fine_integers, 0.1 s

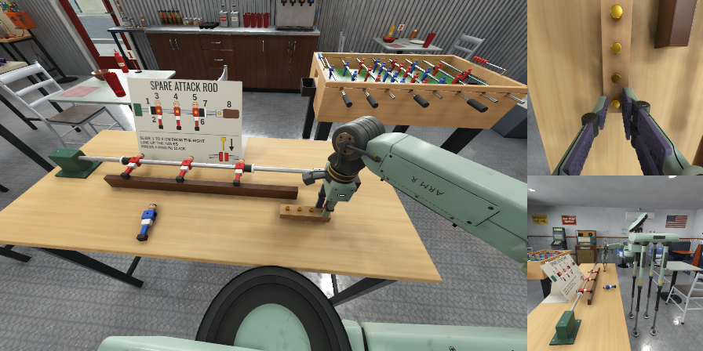R 528 -142 50, -1 -1 -100, 100 2 -1, 21. Base. Camera 235 8 494, 67 7 -74, 10 -99 0
52824,-14231,4996,-21976,-22427,147,2068,0,0,0

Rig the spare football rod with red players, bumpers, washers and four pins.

52827,-14240,5028,-21974,-22425,148,0,0,2,3
